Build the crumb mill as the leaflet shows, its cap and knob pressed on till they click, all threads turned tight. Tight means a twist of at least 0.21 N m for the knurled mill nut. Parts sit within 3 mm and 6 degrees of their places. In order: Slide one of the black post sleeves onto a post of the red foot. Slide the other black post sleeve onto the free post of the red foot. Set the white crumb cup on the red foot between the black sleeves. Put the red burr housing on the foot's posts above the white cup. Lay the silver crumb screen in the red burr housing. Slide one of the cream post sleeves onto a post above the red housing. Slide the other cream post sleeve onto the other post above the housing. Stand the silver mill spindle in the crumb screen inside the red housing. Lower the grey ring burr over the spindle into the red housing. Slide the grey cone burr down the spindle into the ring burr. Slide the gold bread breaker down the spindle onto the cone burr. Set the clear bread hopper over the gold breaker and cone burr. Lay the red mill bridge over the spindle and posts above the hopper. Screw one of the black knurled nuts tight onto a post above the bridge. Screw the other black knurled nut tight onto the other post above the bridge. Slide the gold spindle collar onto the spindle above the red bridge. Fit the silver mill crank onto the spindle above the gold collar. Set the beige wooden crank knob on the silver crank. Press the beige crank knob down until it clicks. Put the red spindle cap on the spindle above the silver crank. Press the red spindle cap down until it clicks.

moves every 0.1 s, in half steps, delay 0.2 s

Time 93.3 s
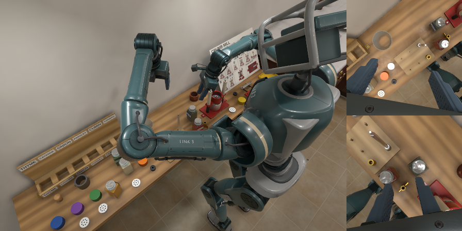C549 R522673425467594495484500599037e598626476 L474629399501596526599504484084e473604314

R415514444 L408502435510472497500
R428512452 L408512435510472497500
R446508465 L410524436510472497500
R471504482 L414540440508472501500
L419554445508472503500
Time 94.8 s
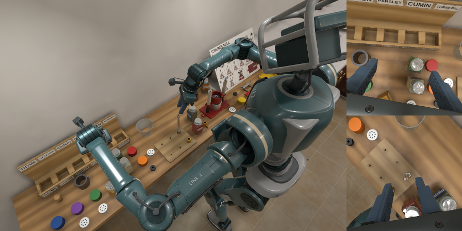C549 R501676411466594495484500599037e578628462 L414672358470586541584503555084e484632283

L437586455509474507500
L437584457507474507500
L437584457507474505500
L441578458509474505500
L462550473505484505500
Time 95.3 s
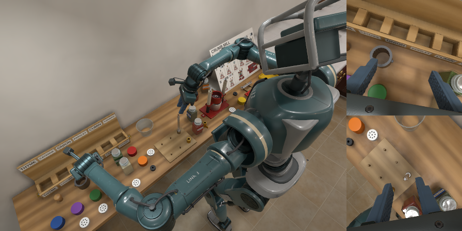C549 R501676411466594495484500599037e578628462 L395697345456581538566501575084e483632285

hold
L498500502
hold
hold
L486520490502494500500
L473536480504488501500
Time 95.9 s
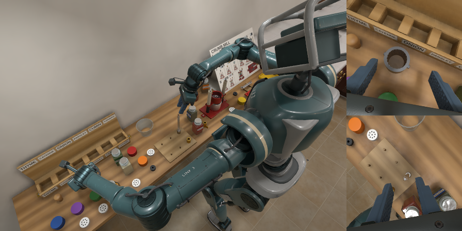C549 R501676411466594495484500599037e578628462 L392701343452580537562501578084e481632288

L477530483502490502500
hold
hold
hold
hold
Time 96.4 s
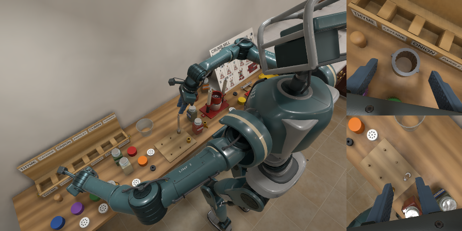C549 R501676411466594495484500599037e578628462 L388706340450579535558500582084e478632291

hold
R498512500500492500500 L500500500
R496526501500486500500
R494534503500480500500
R494536501500480500500
R494542501500484500500
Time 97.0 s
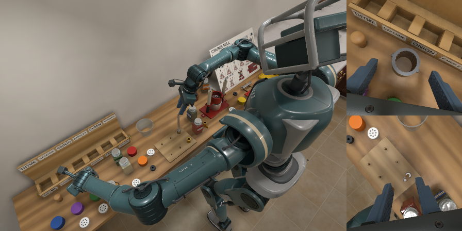C549 R501681411467594492475500597037e578631462 L388706340450579535558500582084e478632291

R494548499500490500500
R494548499500494500500
R493546497
R493534497
R496524499
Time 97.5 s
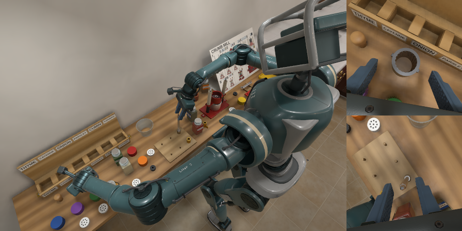C549 R499692411468594489467500594037e577637461 L388706340450579535558500582084e478632291

R498512500
hold
hold
R500500498500500500470
hold
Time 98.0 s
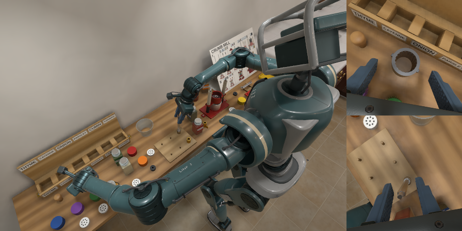C549 R498696411468594489467500594037e577639461 L388706340450579535558500582084e478632291

R500500500
hold
hold
hold
R500494500
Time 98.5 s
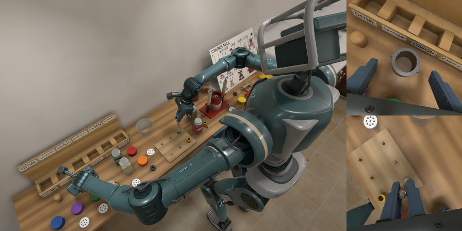C549 R498696411468594489467500594010e577639461 L388706340450579535558500582084e478632291

R500472500500500500497
R502444502500500500497
R509426509500502500497
R523420517500502500497
R538414527500502500497
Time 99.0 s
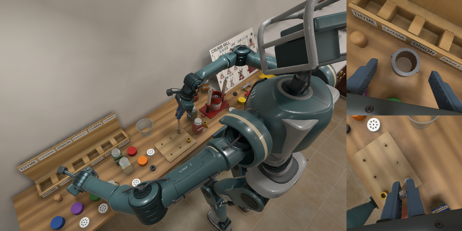C549 R500684412468594489467500595009e578634462 L388706340450579535558500582084e478632291

R550408535500504500497
R554406541500506500497
R557406542498504500497
R557406542498504500497
R557408542500504498497
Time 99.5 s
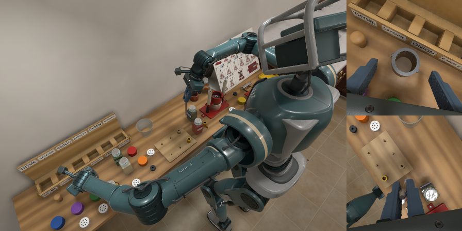C549 R513660422467594490471500596009e589623471 L388706340450579535558500582084e478632291

R563416547500504498497
R572428552500504500497
R581448559500506500497e587478532
R588466564500506500497
R591490568500506498497
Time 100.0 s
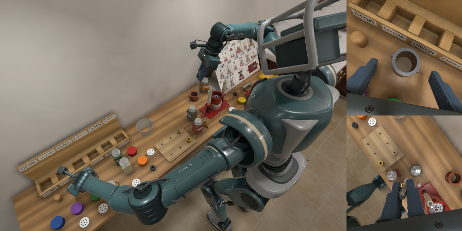C549 R529643433467594491475500597009e607614478 L388706340450579535558500582084e478631291

R591514568500504498497
R582546561500506498497
R570572550500506500497
R552594539502506500497
R536602527502504498500
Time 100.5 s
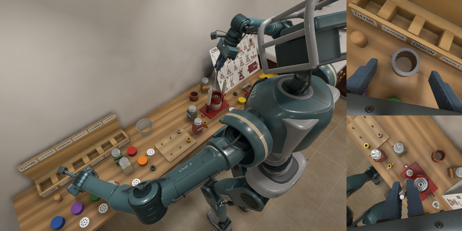C549 R552652450466594493480500598009e634622484 L388706340450579535558500582084e478631291

R523592519500504498500
R516570514
R511538506500502500497
R504512501500500500497
R500500500500500500497
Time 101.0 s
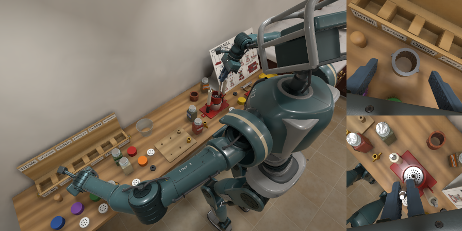C549 R557670454467594494482500598009e645632483 L388706340450579535558500582084e478631291

R498498500500500500497
R500498500500500500497
R500498500500500500497
R495502507502502500497
R484504518502506500497
R483510521500508500497
R488516514500504500497
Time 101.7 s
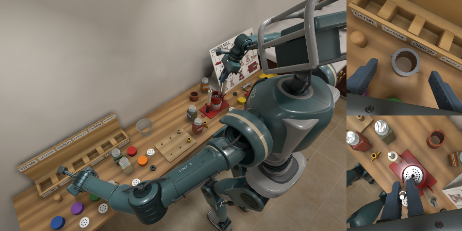C549 R556670456467594495484499599009e644632483 L388706340450579535558500582084e478631291

R497518507500502500497e502500500
R500514502500500500497
R500512500500500500497
R500512500500500500497
R500508500500500500497
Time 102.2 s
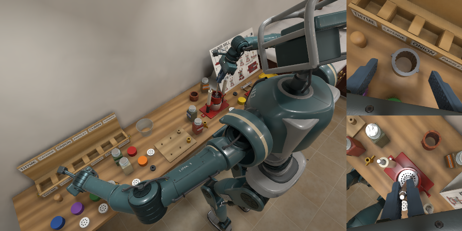C549 R554674458467594496486500599009e643633483 L388706340450579535558500582084e478631292

hold
hold
hold
R500508500
R500516500500500500497
R500518500500500500497
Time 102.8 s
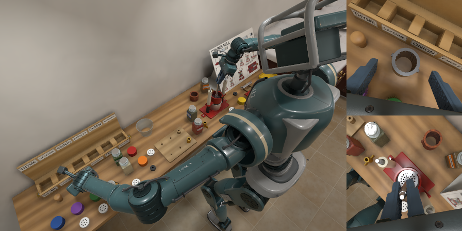C549 R554675458467594496486500599009e643634483 L388706340450579535558500582084e478631292

R500512500
hold
hold
R500504500500500500510
R500504500500500500509
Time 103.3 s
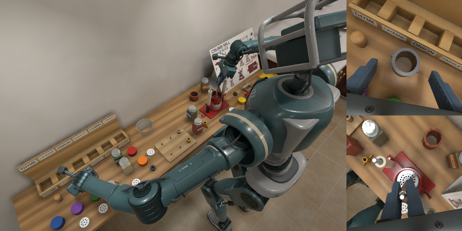C549 R554678458466594496486499599009e644635483 L388706340450579535558500582084e478631292

hold
hold
R504486501 L500500500500494500488
R512464502 L499502504500484500500
R527450506500504500526 L499500506500476500500
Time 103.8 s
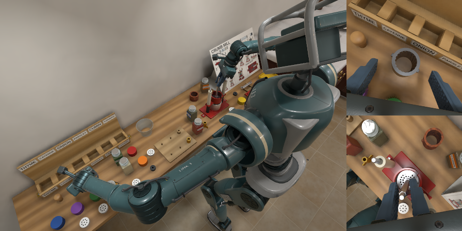C549 R554678457467594496486500599018e644635483 L388706340450579535557500582083e478631292

R545452516500508498500 L499500508500470500500
R563462527499514496500 L499500506500464500500
R580474537499520496500 L499498508500462500500
R589482544499524496500 L497498508500462502500
R593484545499524496500 L499498508500462502500e490504518
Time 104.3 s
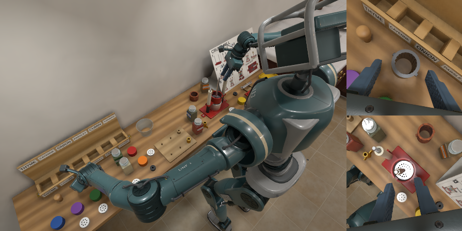C549 R567667463468595499496500600045e657630480 L388706342442579520533500595072e477630293

R591484545499524494500e588488455 L499500508500462500500
R593484543499524494500e549486473 L499498506500462500500e487502524
R591482545499524494500e577492444 L499498508502464502500
R593488545499524496500 L503502506500464502500
R585486540500522498500 L501496510500464502500
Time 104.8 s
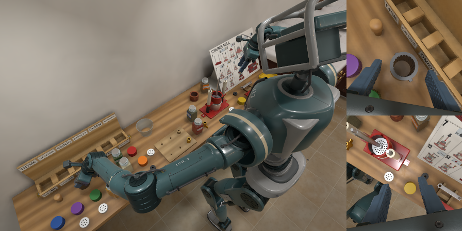C549 R591663474473596505518500598044e679628468 L388706344439579500500500600072e474631299

R567488531499518496500 L503500508500464500500
R541492520499512496500 L501502506500466500500
R518496510 L501500506500472500500
R504500501 L501500504500482500500
hold
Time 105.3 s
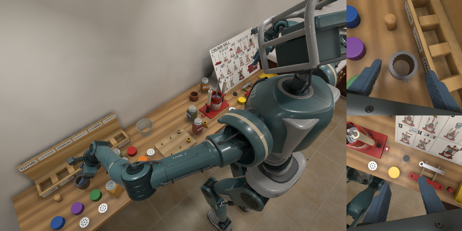C549 R606660481475597508531500595044e689627458 L388706346440578483472500596072e470631308

hold
hold
L492516499
L486532498
L481542495
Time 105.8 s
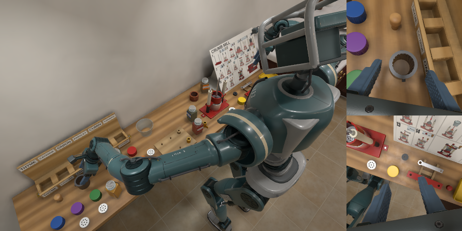C549 R606660481476597508531500595044e689627458 L388707346441579480467500594072e469631310

L481540493
L485532494
L490520497
L494510499
hold
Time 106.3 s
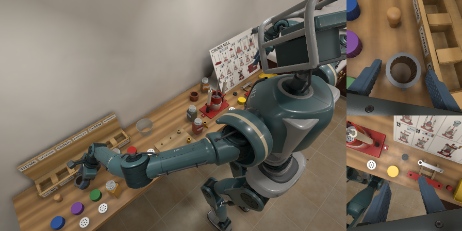C549 R606660481476597508531500595044e689627459 L384716345442579480467500594072e468635316

hold
L500498500500500498478
hold
L500500500
hold
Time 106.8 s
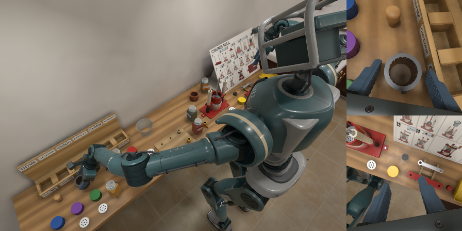C549 R606660481476597508531500595044e689627459 L383717345442579480467500594061e468635317

hold
hold
L502496502
L511472508500506500500
L523442517500510500500
L536414527502516502500
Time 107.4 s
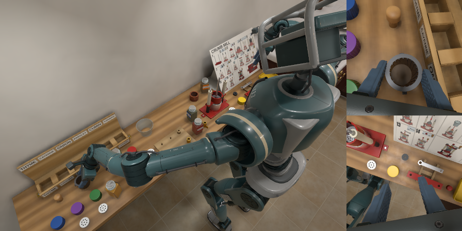C549 R606660481476597508531500595044e689627459 L384716345442579480467500595056e468634315

L550404535500520502500
L556402540500522500500
L561408546500522500500
L570420550500524500500
L577432558500524500500
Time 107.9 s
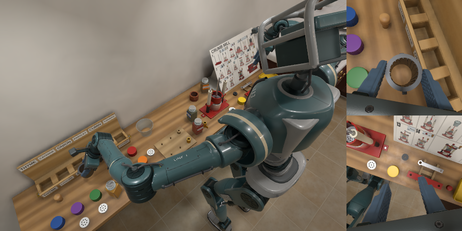C549 R606660481476597508531500595044e689627459 L397692354440579491485500599056e473629300

L586446560500524500500
L590458564500524500500
L595468567500524500500
Re498500500 L595472569502522502500e497488507
L597476569502522500500
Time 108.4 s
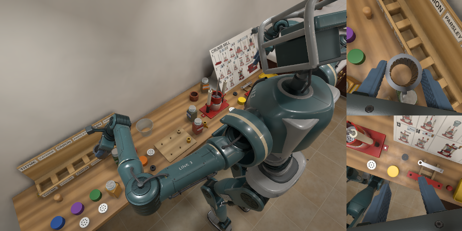C549 R606660481476597508531500595044e689627459 L420679369439579504507500600056e476628295

L597474567500524500500
L599476567500524500500
L597476567500522500500
L599476568500522500500
L597476569500524500500e480470557
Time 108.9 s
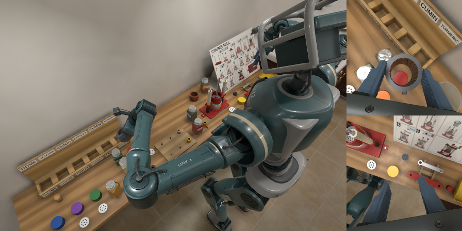C549 R606660481476597508531500595044e689628459 L445673386441579516526500596056e473625302

L597476567500524500500
L596474565500522502500
L599474567502522500500
L599476567502522500500e491466590
L597476567500522500500e496462596
